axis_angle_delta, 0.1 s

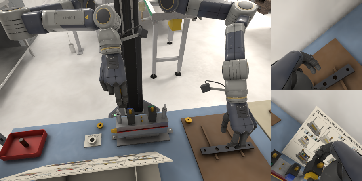R 525 -64 1093, 2 0 -100, 100 0 2, 40, tips 15 18 124, 24 73 125, 7 73 125, -10 42 56, -22 41 51. L 642 292 944, 3 0 -100, -100 1 -3, 40, tips 15 -19 124, 24 -74 125, 6 -74 125, -10 -40 66, -21 -39 59. Base. Camera 920 -44 1483, -72 5 -69, 11 99 -4

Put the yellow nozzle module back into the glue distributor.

right position: 0.1 5.1 -0.8; rotation: 0.78 -0.45 0.44 0.2; gripper: 2.5; thumb: 0.2 2.6 -0.6; index: -0.1 -1.3 -0.3; middle: -0.1 -1.3 -0.4; ring: 0.0 0.0 0.0; little: 0.1 -0.1 0.1
left position: 0.7 1.6 -2.5; rotation: 0.13 -0.71 0.69 0.7; gripper: 4.0; thumb: 0.0 0.0 0.0; index: 0.0 0.0 0.0; middle: 0.0 0.0 0.0; ring: 0.0 0.0 0.0; little: -0.1 0.0 0.0
base: 0.0 0.0 0.0
